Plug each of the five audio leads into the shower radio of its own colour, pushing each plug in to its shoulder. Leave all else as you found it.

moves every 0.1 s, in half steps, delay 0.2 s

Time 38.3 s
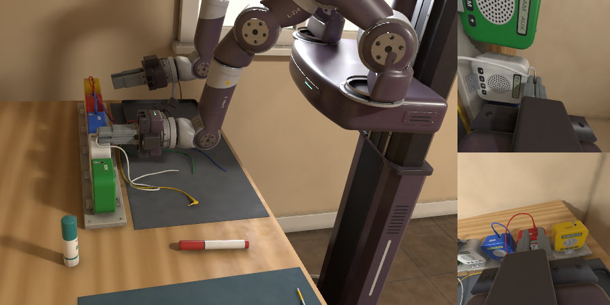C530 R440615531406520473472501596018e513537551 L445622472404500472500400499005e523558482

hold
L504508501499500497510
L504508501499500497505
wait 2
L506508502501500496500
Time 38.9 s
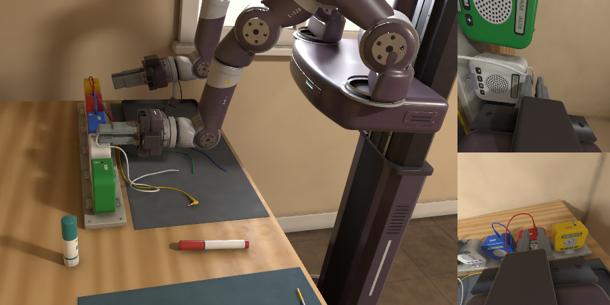C530 R440615531406520473472501596018e513537551 L445622472404499472501400499007e523558482

L514502505
L515500517
L512498535
L508488542
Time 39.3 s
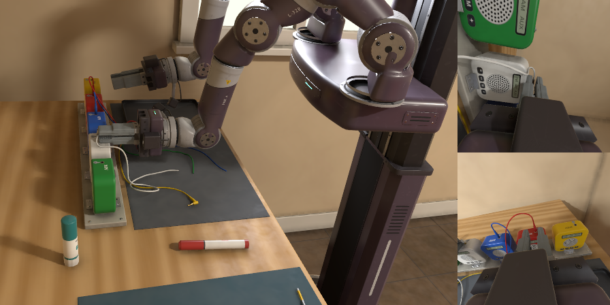C530 R440615531406520473472501596018e513537551 L446622472404501472500400499009e524556483

L503472531
L493466507498500499500
L483476489
L481492482
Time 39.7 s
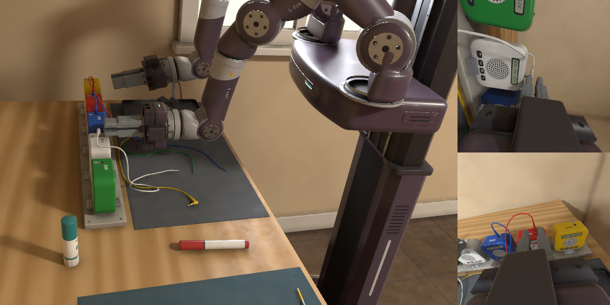C530 R440615531406520473472501596018e513537551 L446618479404501472499400499010e525552487

L485504487
L492512494
L501516498
L503522499
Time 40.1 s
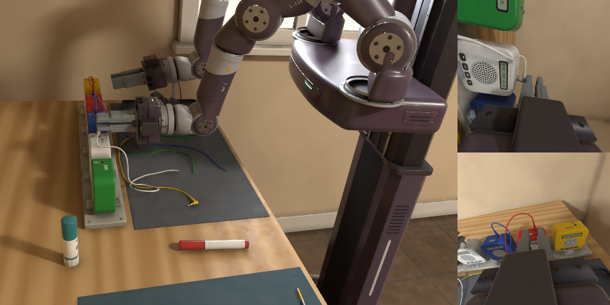C530 R440615531406520473472501596018e513537551 L442617476404501472499400500009e524553485

L501528498
L501528498
hold
hold
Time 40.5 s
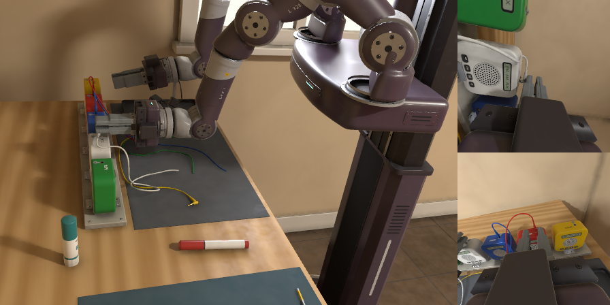C530 R440614531406520473472501596018e513537551 L443619476404499472501400500006e523556485

hold
hold
L504512498
L510504500
L530496506
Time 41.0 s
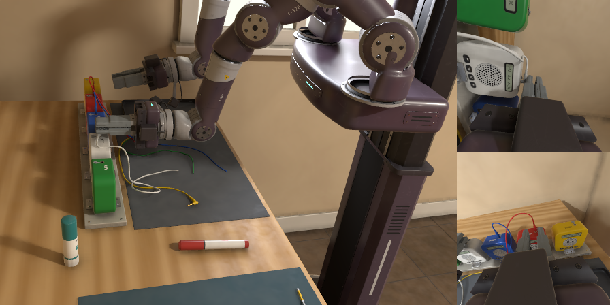C530 R440614531406520473472501596018e513537551 L443619476404499472501400500007e523556485

L551488513
L559486516
L547486513
L526494508
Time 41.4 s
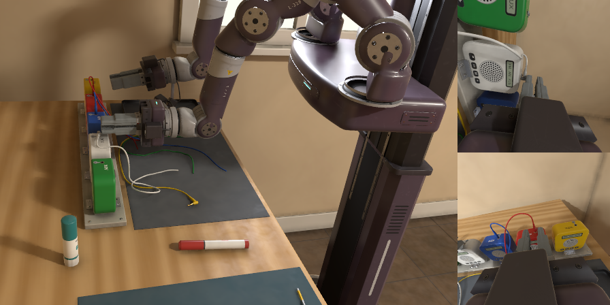C530 R439615531406520473472501596018e513537551 L449618478404502472498400500010e527551487

L509498501
hold
hold
R509498494498500496500 L512496489500498500500
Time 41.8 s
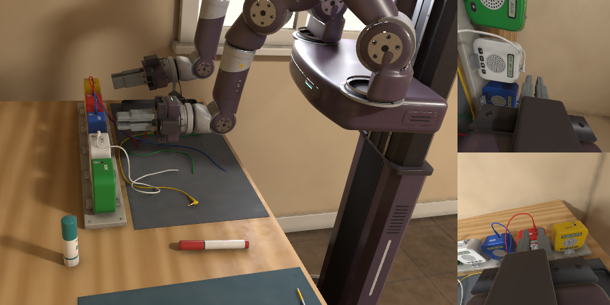C530 R440615531406520473472501596018e513537551 L453617479404502472498400500010e528550488

R513498487494500491500 L525494478500496500500
R519500476489500485500 L541494458502492501500
R524504468486498478500 L556492439500486500500
R530504460483498472500 L569490424500482500500
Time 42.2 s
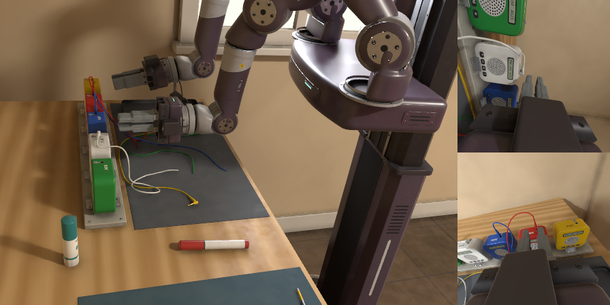C530 R441615529407523472472505596018e514534549 L456616476404502470498400500010e529548487

R533504455481500468500 L578488415499478502500
R536504452479502466500 L581488410499476502500
R537504453480504465500 L584488409499474502500
R537504453483504464500 L583488411499472502500
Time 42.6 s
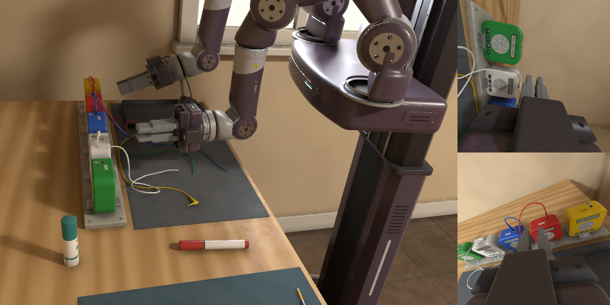C530 R447616521413538468475523594018e517527545 L471614460409502458498400499010e532544481

R537504453485504465500 L584488409499468502500
R538504451486506464500 L584488409500466500500
R540504452486508464500 L584486412500466500500
R540504452489508463500e511484488 L585486411499464502500e484494463
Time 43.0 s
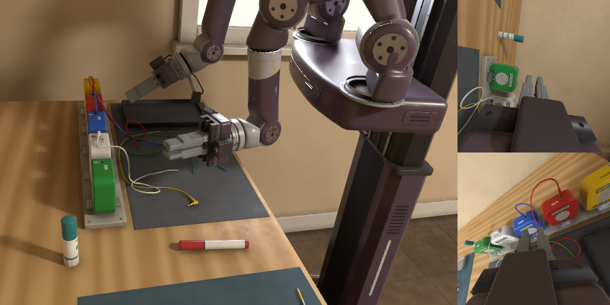C530 R455617511424555465487540591018e521520540 L488612441419502441498400499010e534542474

R541504451489510463500 L588482410499462502500
R541504451492512463500 L585482411499462502500
R544506450494512462500 L587482412499460502500
R544508450496512463500 L589478413500460500500
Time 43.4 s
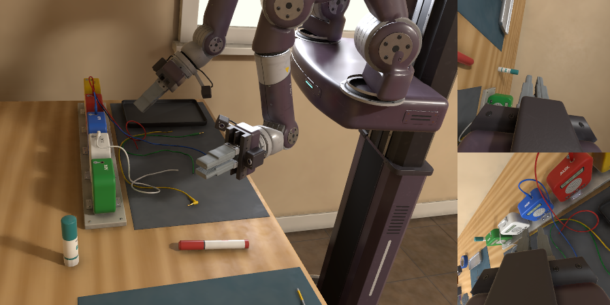C530 R463619500438570464505549587018e525515535 L505609422436503423498400498010e533540465

R544514450498514464500 L590478414500460500500
R545518448500516464500 L589478416497458501500
R546522447502516465500 L589480416497458501500
R547524445504518466500 L585482418500462500500
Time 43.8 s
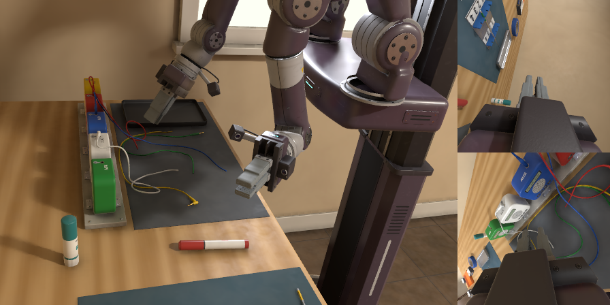C530 R472622489455584468527547584018e527514528 L523605403459503409499400498010e537536452

R550524445506518466500 L581486424500464500500
R551522443510520468500 L568496440500470500500
R550522445513522470500 L551506457500478500500
R548524448515522471500 L530512477500488500500
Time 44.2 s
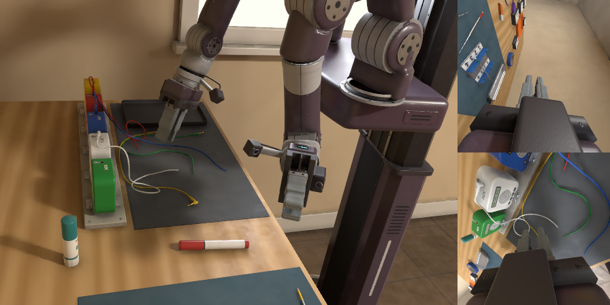C530 R481627478474594476548534581018e526518519 L539602386484502401499400498010e544533439

R548524451515522474500 L513512492
R548524451519524476500 L506508499
R544526453519524479500 L503502502
R535530463518522488500 L502498501499498502500
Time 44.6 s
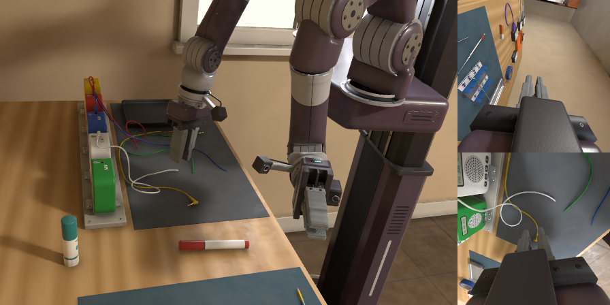C530 R492632466491599491567513573018e528527508 L545605382491502400499400498010e545536436

R525532474514520497500 L501496503
R515524486509514504500
R505516496504508505500
R502510501499504504500
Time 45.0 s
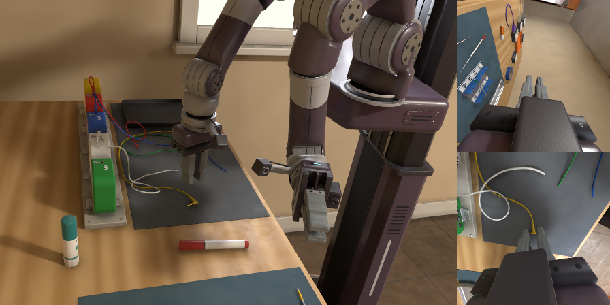C530 R498639458498600504578499563018e530538500 L545605382492502400500400498010e545536437

hold
hold
hold
hold
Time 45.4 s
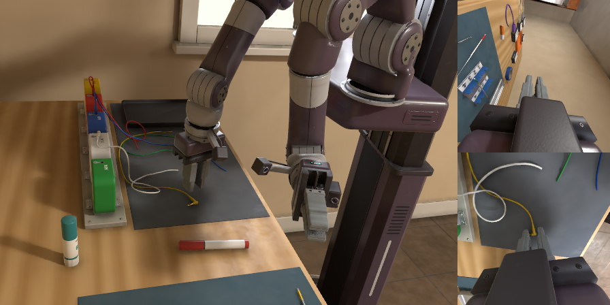C530 R498641458496600505580501560018e530539500 L545605382492502400500400498010e545536437

hold
hold
L502498504
R502498504
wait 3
R499510502500502500500
R499522502
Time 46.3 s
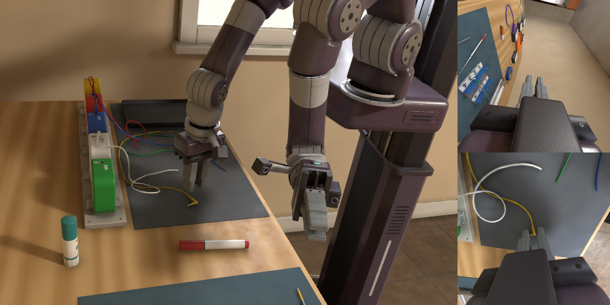C530 R498641458496600505580501560018e530539500 L545605382492502400500400498010e545536437

R501532503 L501498503
R499534502
R501526503
R501516503
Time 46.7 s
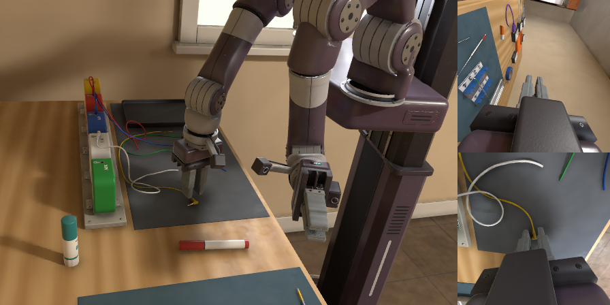C530 R498647458496600505580500560018e529545499 L544605382492502400500400498010e545536437

hold
hold
hold
R502500501500502500482
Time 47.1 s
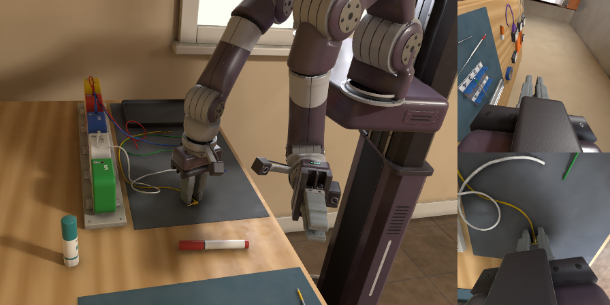C530 R498649458496600505580500560018e529546499 L545605382492502400500400498010e545536437

hold
hold
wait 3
R503490502500496500500
R503480502498492499500
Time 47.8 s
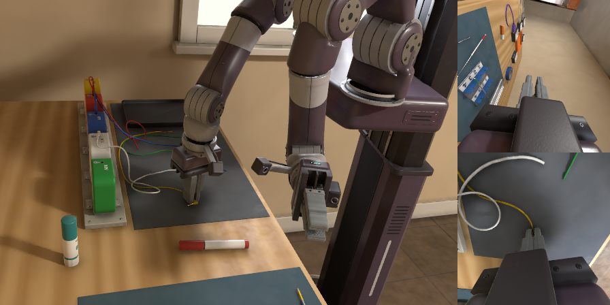C530 R497649458496600505581500559005e529547499 L545605382492502400500400498010e545536437

R502466501496488495500
R501456506496484492500
R494454515493478495500
R487456523490474500500
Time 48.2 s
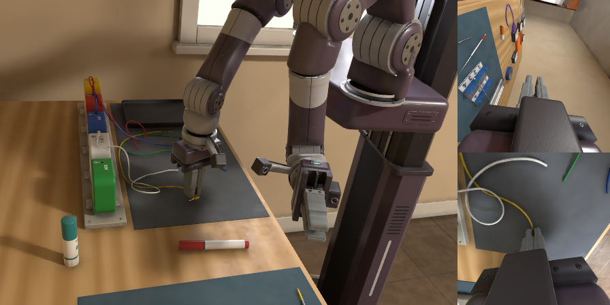C530 R498643458498600503575500566005e529541501 L545605382492502400500400498010e545536437

R480464533488470507500
R475472541487468513500
R471476543487468515500
R470476545488468518500
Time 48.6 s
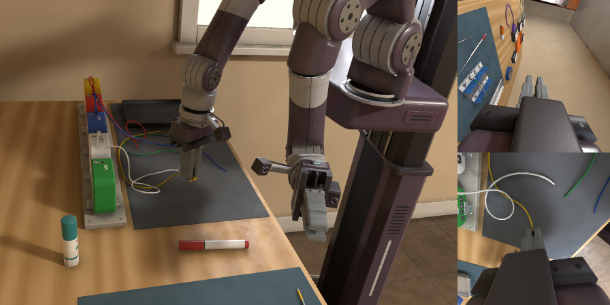C530 R493636465494600493559509580005e527529507 L544605382492502400500400498010e545536437

R471476543491470520500
R471476543493470522500
R470476545494470523500
R470476545494472523500
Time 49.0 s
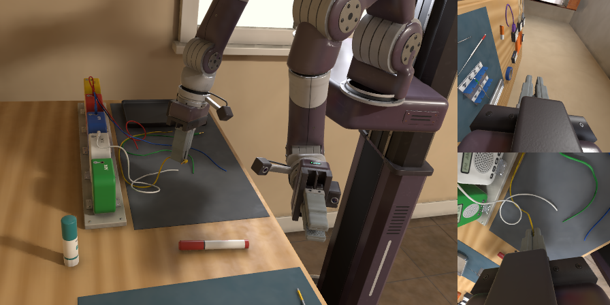C530 R487631473482597483537523590005e526521515 L544605382492502400500400498010e545536437

R470476545496472524500
R470476545497472525500
R468476546501472527500
R468476546502474528500
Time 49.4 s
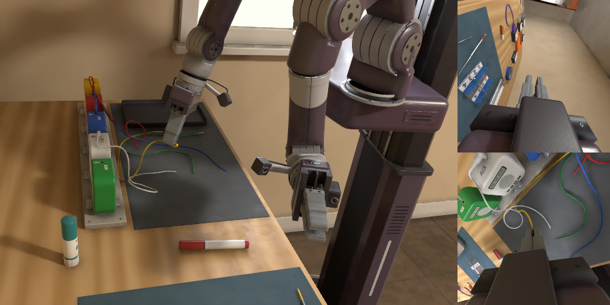C530 R480626482470592474512530594005e526515523 L544605382492502400500400498010e545536437

R467474548504476529500
R467474548506478531500
R470474547509478530500
R468476546510480528500
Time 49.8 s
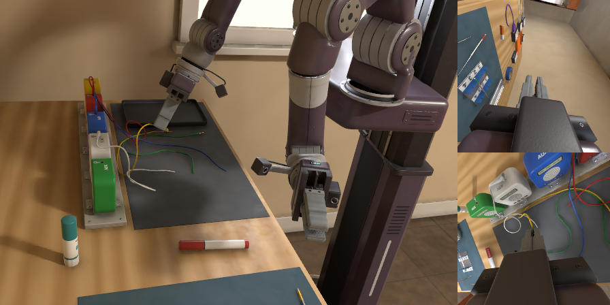C530 R473621491457585469488529595005e531516533 L545605382492502400500400498010e545536437

R473482540507484524500
R482488529505486518500
R486488524504488515500
R485488529506488516500
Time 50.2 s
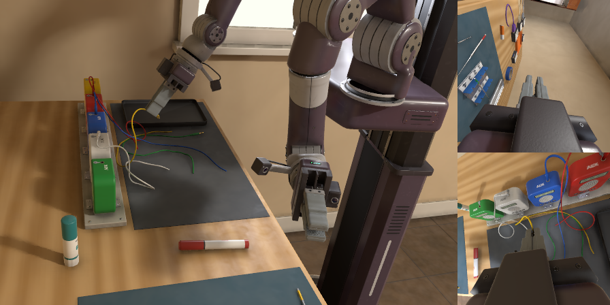C530 R468618499447578467471520594005e532515539 L544605382492502400500400498010e545536437

R480488537509486523500
R473486542511482530500
R470490547515482532500
R470494547515484532500
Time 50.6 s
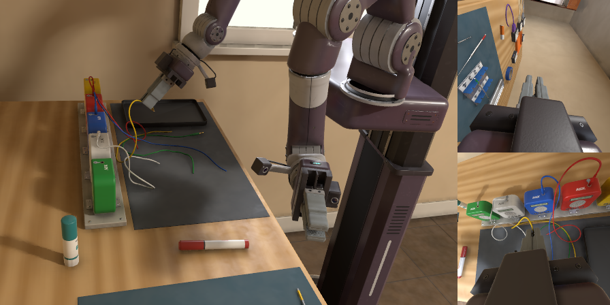C530 R463615506439571466459508591005e532516543 L544605382492502400500400498010e545536437

R470498547516484530500
R470496547519486530500
R471496546520488531500
R473496547520488531500
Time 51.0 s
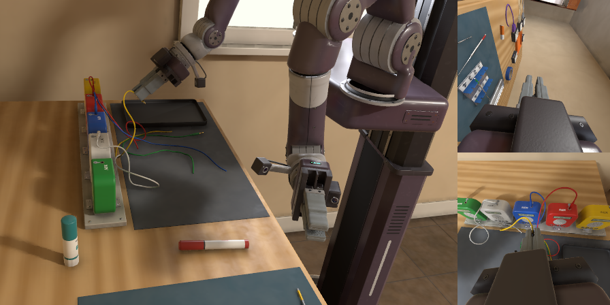C530 R456615516428561465448487585005e530519547 L544605382492502400500400498010e545536437

R474496545520488531500
R476498546521488529500
R474496545523490530500
R474496545524492529500
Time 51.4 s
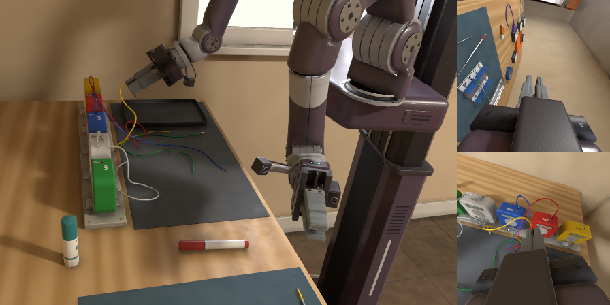C530 R450614525419549467446463576005e527524552 L544605382492502400500400498010e545536437

R475496544524494529500
R475496544524494529500
R475496544527494528500
R476496542527494528500
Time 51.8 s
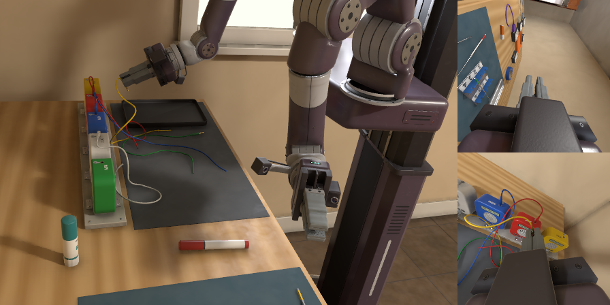C530 R444614534412537470452439564005e525530556 L544605382492502400500400498010e545536437

R478496543528496526500
R478496543528496526500
R477496540528498526500
R477496540526498525500
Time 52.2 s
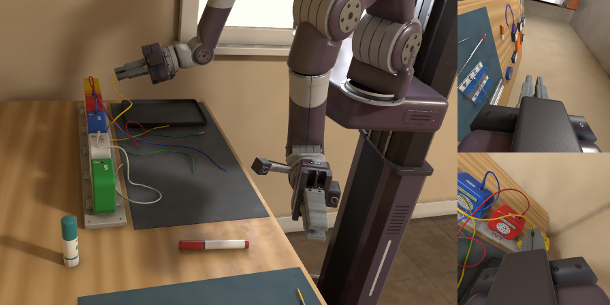C530 R439613543407526472464420547005e522536561 L544605382492502400500400498010e545536437

R477496537527498524500
R475498534529498525500
R470498523529498525500
R466500511530496523500
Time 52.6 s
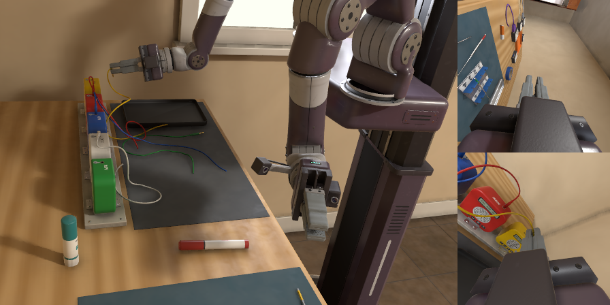C530 R433613551404514475479406528005e520543565 L544605382492502400500400498010e545536437

R462504498529494522500
R462506491525494520500
R470508491520496516500
R478510493514498512500
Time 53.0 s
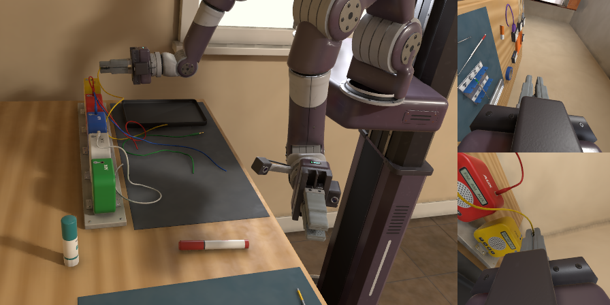C530 R425614551404503473494400508005e516552566 L544605382492502400500400498010e545536437

R491508496507498507500
R498504499
R500500500
R501500498500500500500
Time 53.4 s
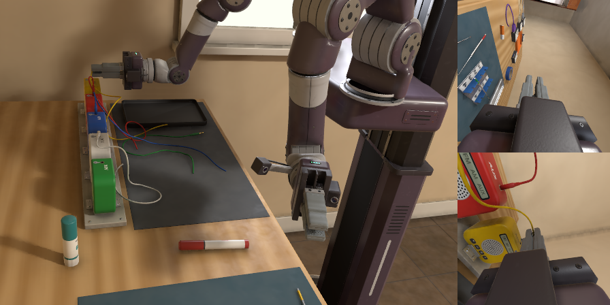C530 R422616550404499472500400501005e514558565 L544605382492502400500400498010e545536437

L502498501
R502498501
hold
hold
R502500501
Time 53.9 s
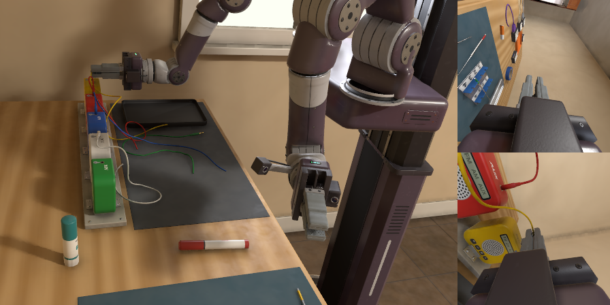C530 R422616550404500472500400500005e514558565 L544605382492502400500400498010e545536437

R500504500
R500508500
R501512498502500501500
R503512499
R502512501
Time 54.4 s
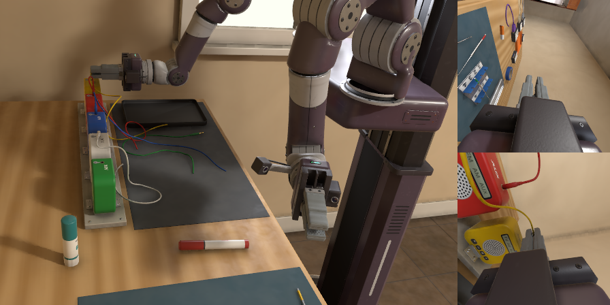C530 R422618550404500472500400500005e514560565 L544605382492502400500400498010e545536437

R502512501501500498500
R503514502
R503514502499500497500
R503514502
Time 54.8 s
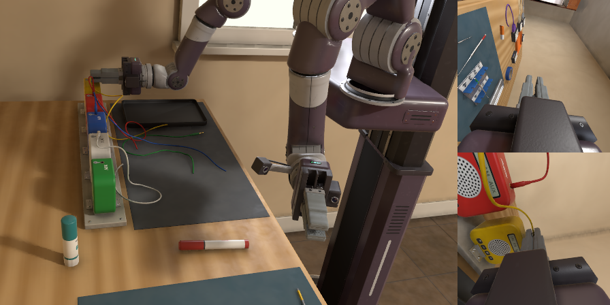C530 R421620549404499471501400499005e513562565 L545605382492502400500400498010e545536437

hold
hold
R502508504501500496510
R502508504501500496505
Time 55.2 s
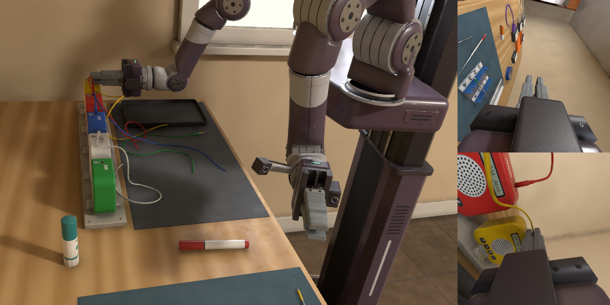C530 R422621549404499471501400500005e513563565 L545605382492502400500400498010e545536437

R502514504
R508506506
R515502510
R516500526
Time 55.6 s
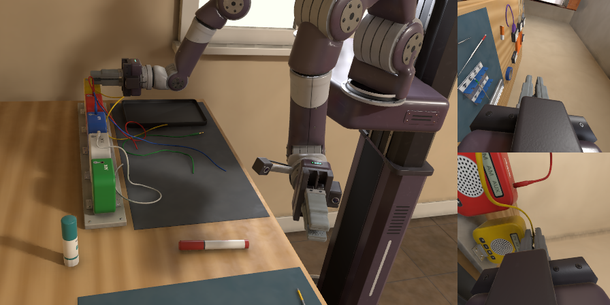C530 R422620549404500471501400500009e513562565 L545605382492502400500400498010e545536437

R513496538
R505482539498502499500
R497468525
R488470504
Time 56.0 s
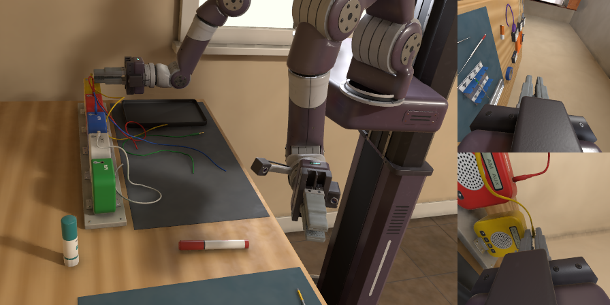C530 R423620555404501471499400500010e514560569 L545605382492502400500400498010e545536437

R481482489
R483496486
R488508489
R496514495
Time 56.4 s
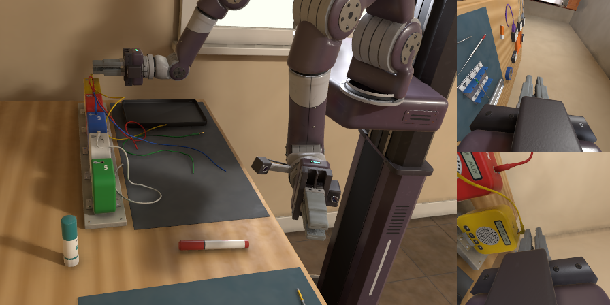C530 R420615555404501472499400500010e513558568 L544605382492502400500400498010e545536437

R503520499
R503526499
R502528501
R502528501
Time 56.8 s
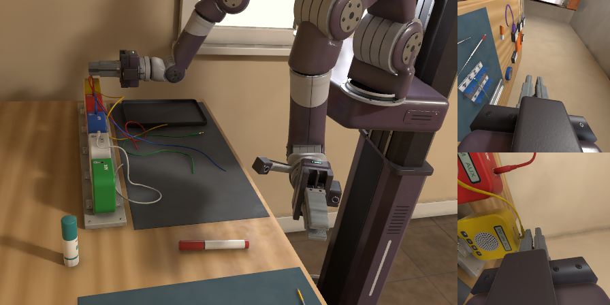C530 R419616554404499472501400500007e512561568 L545605382492502400500400498010e545536437

hold
hold
hold
R503512499
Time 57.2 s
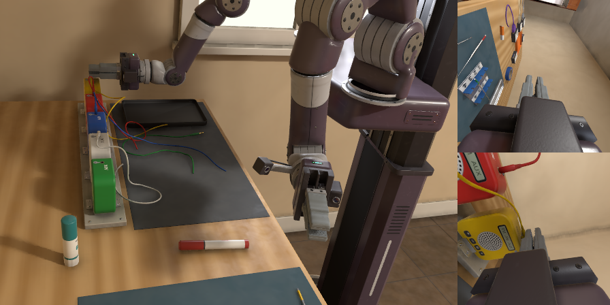C530 R419618554404498472502400501007e512562568 L545605382492502400500400498010e545536437

R509504501
R529496508
R550488515
R559486516
R547486513
